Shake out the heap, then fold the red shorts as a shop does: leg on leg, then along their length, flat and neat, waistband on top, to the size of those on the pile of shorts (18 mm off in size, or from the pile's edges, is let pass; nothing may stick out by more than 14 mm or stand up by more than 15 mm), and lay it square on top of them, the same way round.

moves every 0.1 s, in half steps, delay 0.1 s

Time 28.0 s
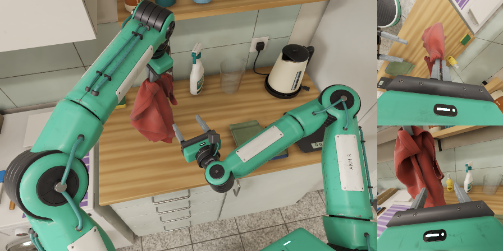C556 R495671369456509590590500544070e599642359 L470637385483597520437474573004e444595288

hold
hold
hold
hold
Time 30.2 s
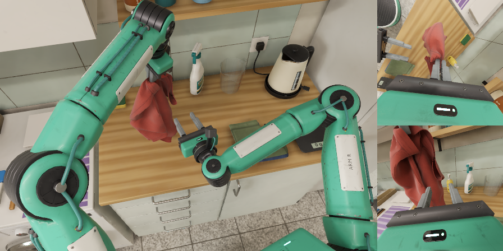C556 R493671373457509590590500544045e598642359 L470637384483597520437474573004e444595288

R473496548500502500500e487500501
R475498548e487502501
R478496545500502500500e487502501
R479496540e486504502
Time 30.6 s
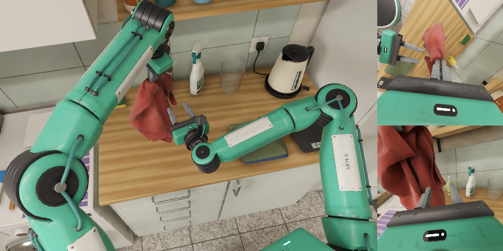C556 R487670384458509590591500542045e596640359 L470637385483597520437474573004e444595288

R484496527
R490498516
hold
hold
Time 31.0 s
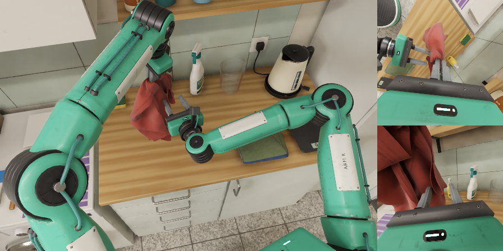C556 R484670391459509591591500541045e594641359 L470637385483597520437474573004e444595288

hold
hold
R500498497500502500460
R500498497500502500460
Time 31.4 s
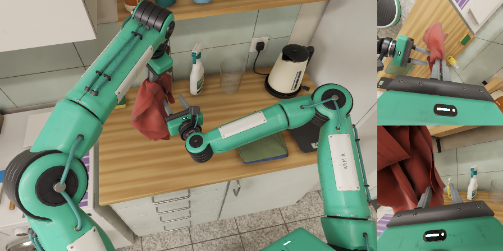C556 R484670392459509591591500541045e594641359 L470637384483597520437474573004e444595288

R500498497502500499460
hold
hold
hold
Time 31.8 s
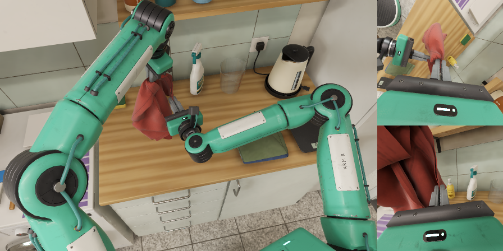C556 R483670392459509591591499541003e593641359 L470637385483597520437474573004e444595288

hold
hold
hold
hold
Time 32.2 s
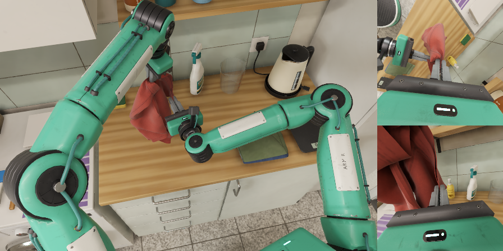C556 R484670392459509591591499541003e593641359 L470637384483597520437474573004e444595288

hold
hold
hold
hold
